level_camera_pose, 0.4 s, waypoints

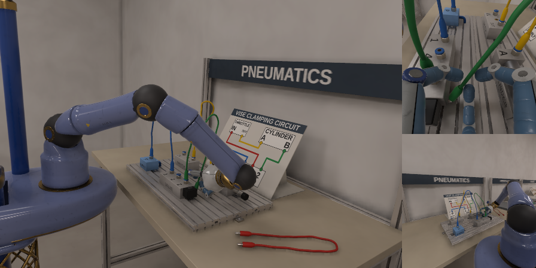R 15 391 973, -48 36 80, 85 41 33, 20, tips 0 -18 132, 16 9 132, -15 9 132. Base. Camera 461, 1 23 97, 100 -6 0
R504598493452536580585541533020t500500500i500500500m500500500 B500500500

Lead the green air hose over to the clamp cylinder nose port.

R504598493452536580585541533009t500507500i495497500m505496500
